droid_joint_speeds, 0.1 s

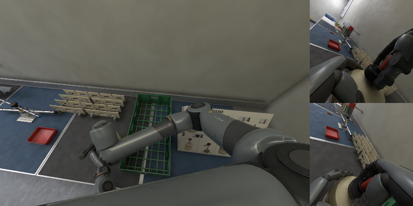R joints 52 13 -87 108 14 -80 79, 375 195 1005, 0 2 -100, 87 49 1, 46, tips 15 15 124, 26 78 125, 6 77 124, -13 42 57. L joints -45 21 -22 106 -116 -34 -149, 369 205 952, 88 -38 -28, -41 -91 -3, 96, tips 17 20 118, 28 -99 125, 6 -104 125, -17 -101 122. Torso joints 815. Base. Head -10 53. Camera 123 -14 1562, 59 -11 -80, -17 -98 0

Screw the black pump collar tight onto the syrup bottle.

[-0.29, -0.62, 0.15, -0.51, -0.25, -1.04, 0.98, 0.68, 0.000, 0.000, 0.000, 0.000, 0.000, 0.000, 0.000, 0.000, 0.000, 0.000, 0.000, 0.000, -0.01, 0.00, 0.00, 0.00, 0.00, -0.01, 0.00, 0.06, 0.000, 0.000, 0.000, 0.000, 0.000, 0.000, 0.000, 0.000, 0.000, 0.000, 0.000, 0.000, 0.000, 0.000, 0.000, 0.00, 0.00, 0.00]
